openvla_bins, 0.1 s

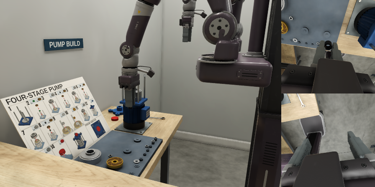R 266 -309 1264, -1 97 26, 37 -24 90, 94. L -44 41 930, 0 97 25, 38 -23 90, 19. Base. Camera 1180, 0 -97 -26

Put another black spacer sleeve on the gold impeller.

128 128 128 128 128 128 255 129 110 133 128 128 128 41 128 128 128
